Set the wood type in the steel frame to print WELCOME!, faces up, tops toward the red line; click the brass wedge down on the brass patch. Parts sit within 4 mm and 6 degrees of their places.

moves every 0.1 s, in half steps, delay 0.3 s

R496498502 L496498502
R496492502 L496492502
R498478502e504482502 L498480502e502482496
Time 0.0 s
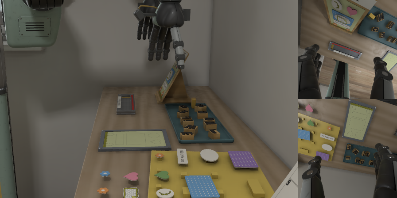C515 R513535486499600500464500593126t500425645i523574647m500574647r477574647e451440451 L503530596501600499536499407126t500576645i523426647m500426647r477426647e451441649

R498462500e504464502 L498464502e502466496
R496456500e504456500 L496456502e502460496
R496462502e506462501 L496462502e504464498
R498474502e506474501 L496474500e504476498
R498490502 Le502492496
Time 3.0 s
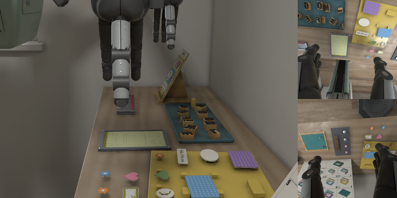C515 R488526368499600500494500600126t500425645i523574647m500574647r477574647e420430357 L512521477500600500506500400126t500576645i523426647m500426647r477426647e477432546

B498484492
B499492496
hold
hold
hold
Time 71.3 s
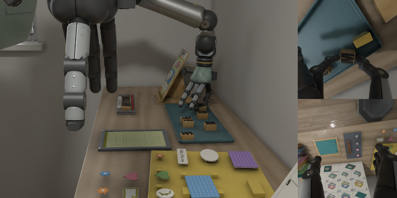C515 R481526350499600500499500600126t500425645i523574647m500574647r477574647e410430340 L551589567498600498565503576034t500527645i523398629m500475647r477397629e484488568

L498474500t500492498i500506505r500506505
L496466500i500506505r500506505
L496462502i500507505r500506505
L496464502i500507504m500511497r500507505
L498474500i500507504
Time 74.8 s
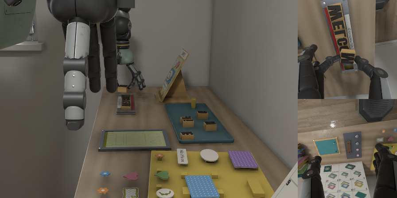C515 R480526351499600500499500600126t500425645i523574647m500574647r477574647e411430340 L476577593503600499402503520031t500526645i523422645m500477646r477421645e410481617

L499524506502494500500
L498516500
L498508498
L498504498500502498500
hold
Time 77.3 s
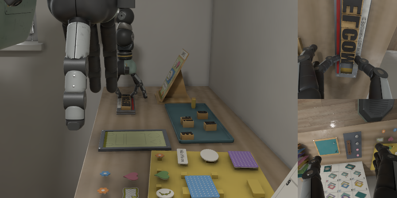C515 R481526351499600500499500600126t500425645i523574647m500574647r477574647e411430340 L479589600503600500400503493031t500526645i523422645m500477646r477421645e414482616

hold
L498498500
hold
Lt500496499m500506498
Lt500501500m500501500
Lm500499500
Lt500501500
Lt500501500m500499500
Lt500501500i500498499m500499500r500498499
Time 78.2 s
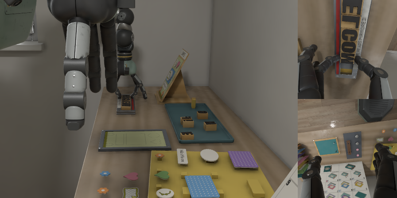C515 R481526351499600500499500600126t500425645i523574647m500574647r477574647e411430340 L478589600503600500400503493032t500526645i523422645m500476646r477421645e414482616

Lt500504500m500496500
Lt500503500m500497500
Li500493497r500493496
Li500485492r500486492
L498494500t500503500i500486492m500497500r500485491
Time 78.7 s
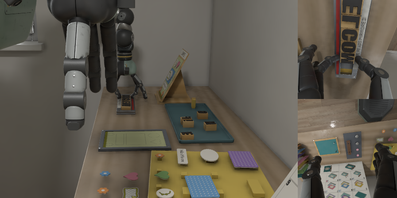C515 R481526351499600500499500600126t500425645i523574647m500574647r477574647e411430340 L478589600503600500400503493037t500528645i523421644m500474647r477420645e414482616

L498484500i500487491r500487491
L498470500t500502500i500489492m500498500r500490492
L496456500500504500500r500493494
L496452496500520500500i500495496r500495496
L497456492500544500500
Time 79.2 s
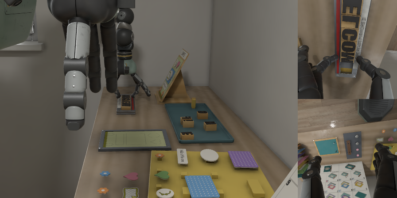C515 R481526351499600500499500600126t500425645i523574647m500574647r477574647e411430340 L478589600503600500400503493043t500531645i523408637m500471647r477407637e413482616

L495468484500564500500i500499499
L500484476498576500500
L505494464498582500500i500497497
L510498455500582500500
L517498445500582500500
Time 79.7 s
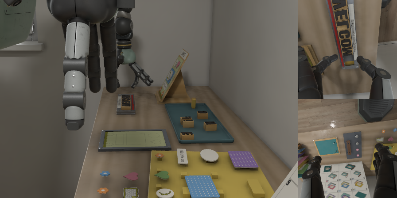C515 R480526351499600500499500600126t500425645i523574647m500574647r477574647e411430340 L478577598503600499402504522045t500532645i523400631m500469647r477397629e409481617

L523498438500582500500i500497497
Re500500500 L528498428500582500500e569496490
L533498419500580500500
L542496413500580500500
L543500403498578502500
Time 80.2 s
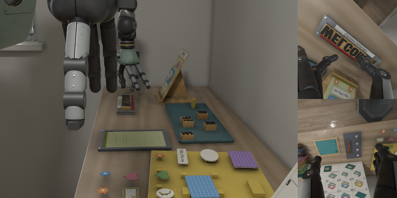C515 R481526351499600500499500600126t500425645i523574647m500574647r477574647e411430340 L482577585502600497445504584045t500532645i523400631m500469647r477398629e418482616

L547498404498572500500
L549498404498568500500
L549498404500564500500
L549498404500560498500e596492436
L549498402498556498500e593476428
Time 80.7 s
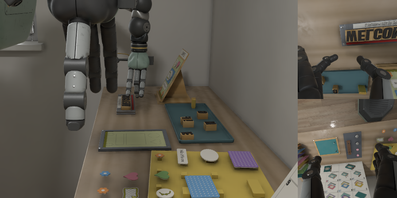C515 R481526351499600500499500600126t500425645i523574647m500574647r477574647e411430340 L493577561499600497516504599045t500532645i523400631m500469647r477398629e443481609

L549498404498554500500e589474421
L550498406500552500500
L550500406500548500500
L551500404498548500500
L550500406498546500500
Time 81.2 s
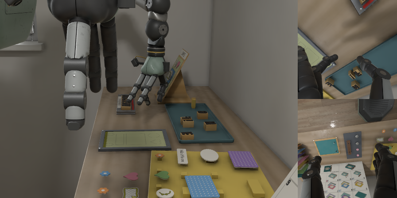C515 R481526350499600500499500600126t500425645i523574647m500574647r477574647e411430340 L507576534498600497567504575045t500532645i523400631m500469647r477398629e468477590

L548500408498544498500
L545502418500538498500e542494407
L538504427500532498500e532496408
L533506439500528498500
L524510456498520500500
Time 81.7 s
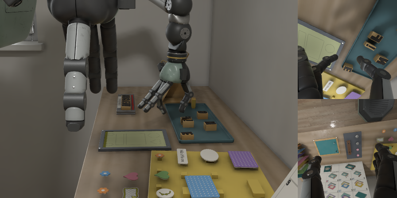C515 R481526350499600500499500600126t500425645i523574647m500574647r477574647e411430339 L522577509496600498592504539045t500532645i523400631m500469647r477398629e485477565

L514514475498512500500
L507512489498506498500
L500510496
L498508500
hold
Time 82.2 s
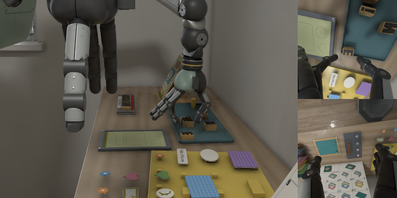C515 R481526350499600500499500600126t500425645i523574647m500574647r477574647e410430340 L530579494496600499598504517045t500532645i523400631m500469647r477398629e491478547

hold
hold
hold
hold
L498498504
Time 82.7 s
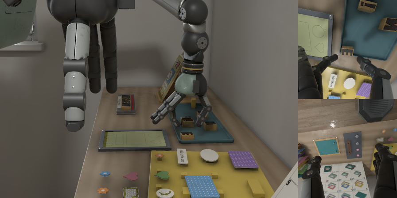C515 R481526350499600500499500600126t500425645i523574647m500574647r477574647e410430340 L530581493497600499599503516045t500532645i523400631m500469647r477398629e491479546

L497498506
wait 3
L496508502
L496518500
L496524500
L498526502500500500500t500499500i500498498m500502500
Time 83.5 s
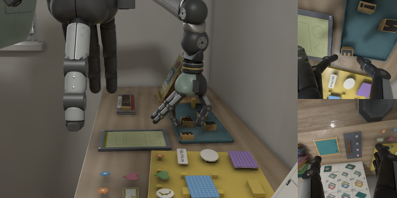C515 R481526350499600500499500600126t500425645i523574647m500574647r477574647e410430340 L530581493497600499599503516045t500532645i523400631m500469647r477398629e491479547

L498524502t500495500m500505500
L498518502
L498510502t500495500m500505500
L498504502t500495500i500497497m500505500
Lt500499500m500501500
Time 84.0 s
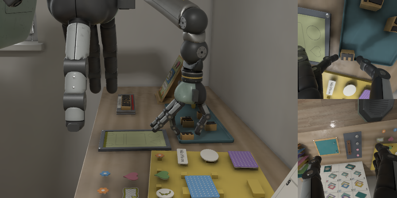C515 R481526350499600500499500600126t500425645i523574647m500574647r477574647e410430340 L530588493496600499599504516041t500530645i523400632m500472647r477398629e492483546

Lt500497499i500498498m500506498r500501501
L498494502t500494498i500501501m500511497r500504503
L498486502t500493498i500504503m500512497r500508506
L498474502t500492498i500506505
L498466502i500506505r500506505
L498462502i500507505r500507504
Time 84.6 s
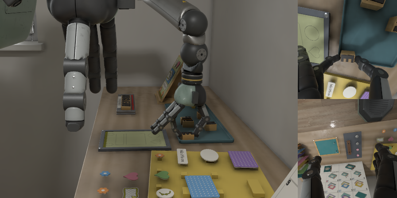C515 R481526350499600500499500600126t500425645i523574647m500574647r477574647e410430340 L530589493497600499599504516032t500526645i523402633m500476646r477399631e491483545

L498464502i500504503r500507504
L498474502r500507504
L498484502r500507504
L498492502
Lr500507504
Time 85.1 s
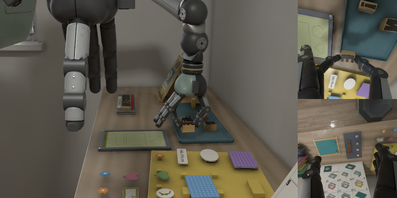C515 R481526350499600500499500600126t500425645i523574647m500574647r477574647e410430340 L530581493497600499599503516031t500526644i523411640m500477646r477411639e491479547

Li500501500r500507503
hold
L498498504
L493494511500496500500i500504502
L486490525500492500500i500506503
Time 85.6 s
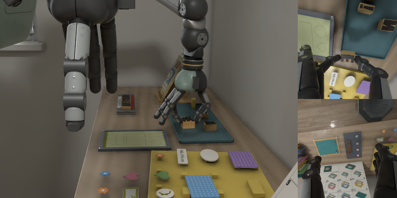C515 R481526350499600500499500600126t500425645i523574647m500574647r477574647e410430340 L530579493497600499599504516031t500526644i523411640m500477646r477419644e491478547

L476490542500484500500
L469490560500476500500i500505503
L459492577500470500500i500505502e473492578
L452494588500464500500
L450496592500462500500
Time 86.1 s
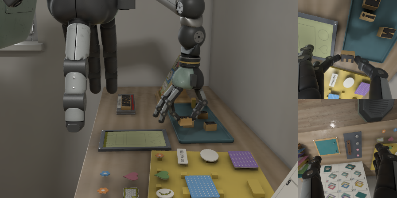C515 R481526350499600500499500600126t500425645i523574647m500574647r477574647e410430340 L528578498497600499597504522031t500526644i523417643m500477646r477423645e490477553

L449496596500458500500
L452498594500458500500
L449500596500456502500
L452500594500456502500
L452498594502454500500e429500572
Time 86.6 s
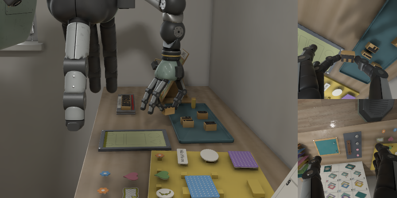C515 R481526350499600500499500600126t500425645i523574647m500574647r477574647e410430340 L516576520498600498585503553031t500526644i523422645m500477646r477423645e479477577

L452498592502452500500e426498568
L450498594500448500500e416502563
L452498594500448500500e413506557
L453500596502444500500e413508551
L454500594502440502500e414506541
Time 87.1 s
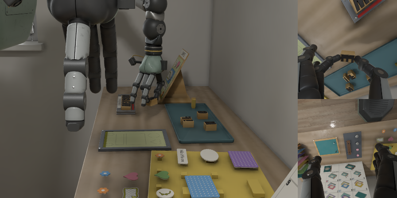C515 R481526350499600500499500600126t500425645i523574647m500574647r477574647e410430340 L503576546499600497554503584031t500526644i523422645m500477646r477423645e459478599

L454498592500438500500e411504536
L454498594500432500500
L456498593502428500500
L460500587502426500500
L465500583502424500500
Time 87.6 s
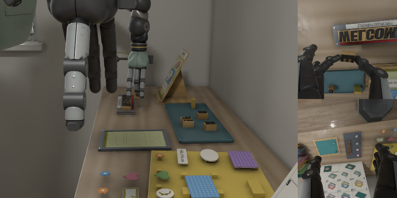C515 R480526351499600500499500600126t500425645i523574647m500574647r477574647e410430340 L492577569500600497509503600031t500526644i523422645m500477646r477423645e434479612

L469498574502422500500
L477498562502424500500
L481498555502422500500
L486498545502424498500
L491500535502426498500
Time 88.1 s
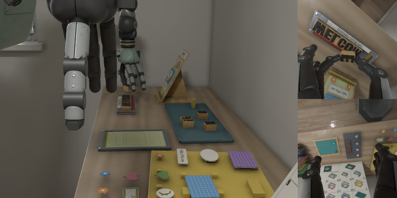C515 R480526351499600500499500600126t500425645i523574647m500574647r477574647e411430340 L481576595502600498438503578031t500526644i523422645m500477646r477423645e413481616

L496504526502432500500
L501510514500442500500
L503518508500452498500
L502528504500468498500
L498532500500484500500
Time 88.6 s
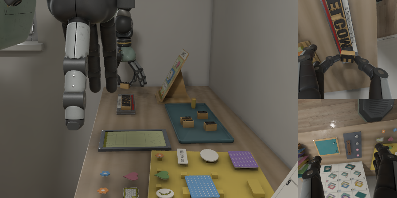C515 R480526351499600500499500600126t500425645i523574647m500574647r477574647e411430340 L478577606503600500402503519031t500526644i523422645m500477646r477423645e408481617

L496526500
L500516500
L498508500
L498504498
hold
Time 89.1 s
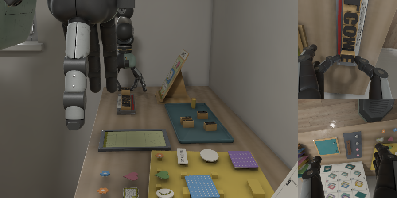C515 R481526351499600500499500600126t500425645i523574647m500574647r477574647e411430340 L478584608503600501400503493031t500526644i523422645m500477646r477423645e410482617

L498500500500498500500
L498498500
hold
hold
hold
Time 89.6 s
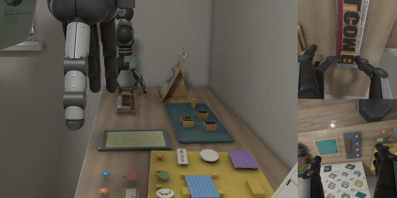C515 R481526351499600500499500600126t500425645i523574647m500574647r477574647e411430340 L478586608503600501400503493031t500526644i523422645m500477646r477423645e411482617

L498498498
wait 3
L498502498
L498506498
L496508498
L498510498
L498510496
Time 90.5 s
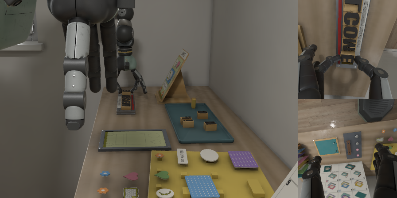C515 R481526351499600500499500600126t500425645i523574647m500574647r477574647e411430340 L478586607503600501400503493031t500526644i523422645m500477646r477423645e411482617

L498508496
L498506496
L498504498
L498502498
hold
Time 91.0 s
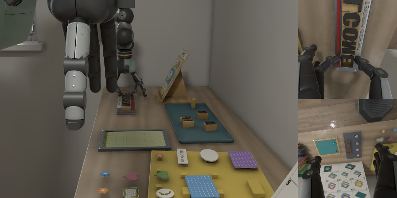C515 R481526351499600500499500600126t500425645i523574647m500574647r477574647e411430340 L478589606503600501400503493031t500526644i523422645m500477646r477423645e412482617

hold
Lt500494498m500510497
Lt500497499m500504499
Lt500501500m500500501
Lm500499500
Lt500501500m500499500
Lt500501500m500499499
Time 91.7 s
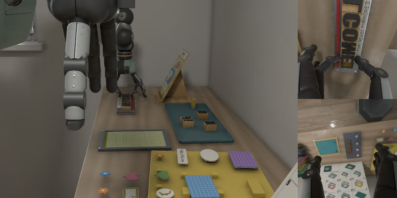C515 R481526351499600500499500600126t500425645i523574647m500574647r477574647e411430340 L478589606503600501400503493032t500526644i523422645m500477646r477423645e412482617

Lt500502500i500497499m500497500r500497499
Lt500504500m500496500
Lt500503500i500496498m500497500r500496498
Li500488493r500488493
Li500486492m500499500r500484490
L498492500t500502500i500487491m500498500r500484490
L498482500i500488491
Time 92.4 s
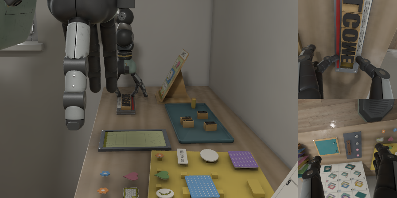C515 R481526351499600500499500600126t500425645i523574647m500574647r477574647e411430340 L478589606503600501400503493041t500530645i523419643m500472646r477419644e412482616

L498468498i500491493m500498500r500494495
L497454494r500494496
L490452475500502500500
L486454451
L488470425
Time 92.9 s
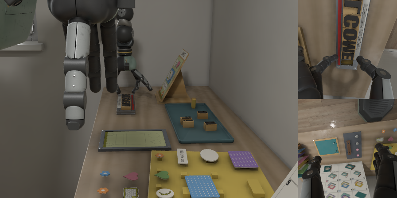C515 R481526351499600500499500600126t500425645i523574647m500574647r477574647e411430340 L478585606503600501400503493044t500532645i523399630m500470646r477402632e411482617

L498486405
L513496397500502500500
Re504500500 L527498398e583492489
L541498403i500500499
L550496410
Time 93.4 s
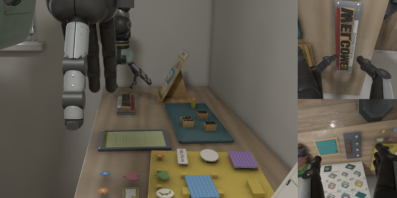C515 R480526351499600500499500600126t500425645i523574647m500574647r477574647e411430340 L477577588504600501400504494045t500532645i523398630m500469646r477398629e411481617

L554502410i500499499
L562500413500502500500i500496496
L567498418i500496496
L569498422
L571498424i500496497
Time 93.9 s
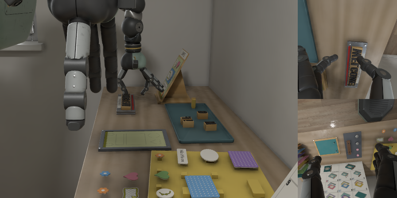C515 R481526351499600500499500600126t500425645i523574647m500574647r477574647e411430340 L490577562503600501400503495045t500532645i523400632m500469646r477398629e437479611

L575498426e586496433
L579500429498502498500i500497497e580494431
L580500431i500499499
L574502438
L569504442
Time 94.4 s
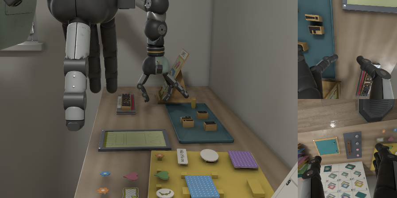C515 R481526351499600500499500600126t500425645i523574647m500574647r477574647e410430340 L510577541503600501400503495045t500532645i523397629m500469646r477398629e463478595

L560504453
L552506460
L534512473
L521516486
L508514495
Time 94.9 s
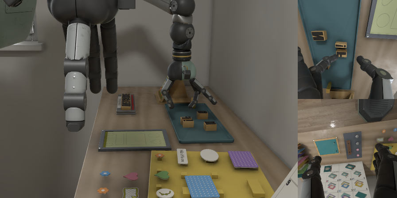C515 R481526350499600500499500600126t500425645i523574647m500574647r477574647e410430339 L530578525503600500400503496045t500532645i523397629m500469646r477398629e480479576

L502510500
hold
hold
hold
hold
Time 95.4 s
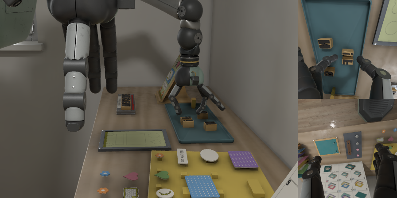C515 R481526350499600500499500600126t500425645i523574647m500574647r477574647e410430339 L534582522504600500400504496045t500532645i523397629m500469646r477398629e483482570

hold
hold
L498500504
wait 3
L498508504
L498516504
L498524504500498500500e505506490
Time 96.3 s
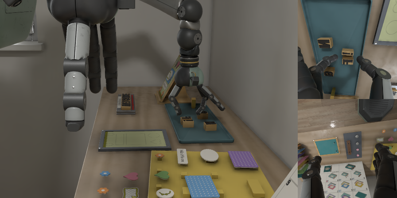C515 R481526350499600500499500600126t500425645i523574647m500574647r477574647e410430339 L534582522504600500400504496045t500532645i523397629m500469646r477398629e483482570

L498526502t500499500m500502500e505508490
L498522502t500496500m500505500
L498516502
L498508502t500496500m500505500
L498504502t500496500m500505500
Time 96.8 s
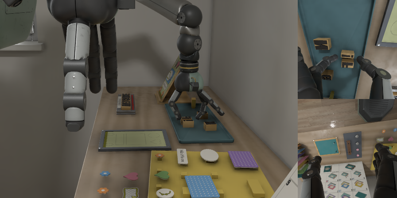C515 R481526350499600500499500600126t500425645i523574647m500574647r477574647e410430340 L534587523504600500400504495045t500532645i523397629m500470646r477398629e484484569

Lt500496500
Lt500496500
L498494502t500499500i500501501m500504499
L498486502t500497499i500505505m500507498r500505504
L498474502i500506505r500506505
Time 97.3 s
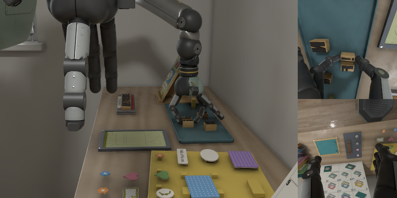C515 R481526350499600500499500600126t500425645i523574647m500574647r477574647e410430340 L534589523504600500400504495034t500527645i523397629m500476647r477398629e484485569

L498466502t500496499i500506505m500507498r500506505
L498464502i500506505r500506505
L498466502i500506505r500506505
L498472500r500505504
L498482502i500501501r500502501
